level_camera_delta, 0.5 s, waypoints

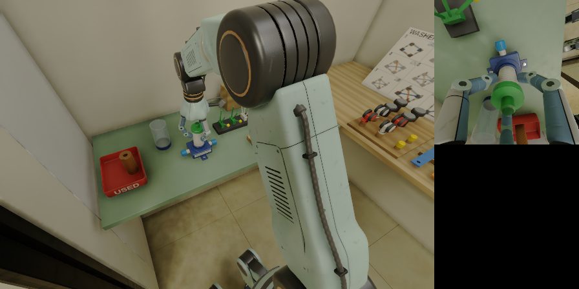R -70 496 517, 0 100 -1, -30 0 -95, 38, tips 0 -26 146, 25 15 146, -22 13 147. Camera 583, 0 73 68, 100 0 0

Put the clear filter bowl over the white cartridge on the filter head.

R500473500500500500535t500482500i513507500m483509500
